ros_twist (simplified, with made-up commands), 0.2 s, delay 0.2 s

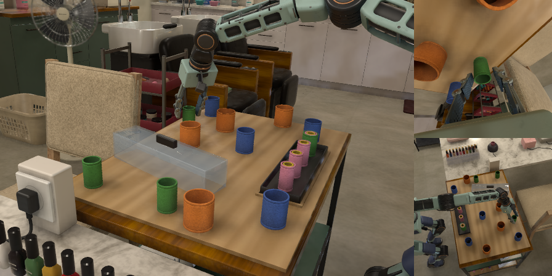R 791 -152 61, 35 -30 -89, 65 76 -1, 56. Base. Camera 231 885 443, 40 -84 -37, -90 -44 4

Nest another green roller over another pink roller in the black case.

twist: {linear: {x: -0.001, y: -0.001, z: 0.000}, angular: {x: 0.00, y: 0.00, z: 0.00}}
gripper: {position: 0.030}
cmd_vel: {linear: {x: 0.000, y: 0.000}, angular: {z: 0.00}}
